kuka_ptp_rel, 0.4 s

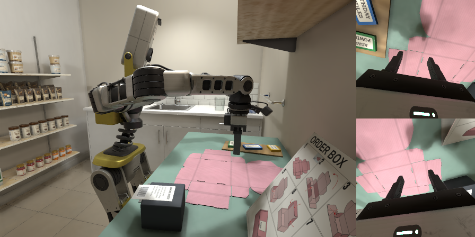R joints 105 31 -103 77 -74 86 -139, 527 -163 171, -1 6 -100, 4 -100 -6, 64. L joints 104 29 -112 79 -73 75 -132, 526 148 115, 1 -5 -100, 4 -100 5, 64. Torso joints 449. Base. Camera 539 -848 405, -30 93 -20, 95 31 0

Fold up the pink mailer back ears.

R: PTP_REL {A1 -3.92, A2 -0.43, A3 -3.39, A4 -1.47, A5 -1.46, A6 -5.78, A7 -1.74}
L: PTP_REL {A1 0.15, A2 0.03, A3 0.05, A4 0.06, A5 0.07, A6 0.14, A7 0.03}
SET_torso({t1 -1.3})
